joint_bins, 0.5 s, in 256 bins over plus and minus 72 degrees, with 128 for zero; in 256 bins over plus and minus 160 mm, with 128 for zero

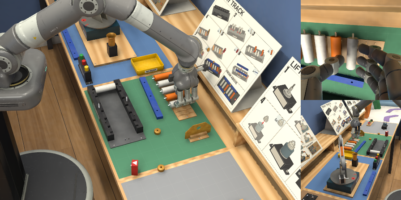R joints 3 49 2 80 -6 63 47, 704 33 62, -2 18 -98, 30 -94 -18, 27, tips 0 -26 176, 30 24 178, 0 24 178, -30 24 178. Torso joints 733. Base. Camera 489 -1245 1238, 5 73 -68, 100 -6 1

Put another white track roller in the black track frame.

127 132 128 129 130 122 130 45 128 128 128 128 128 128 128 128 128 128 128 128 128 128 128 128
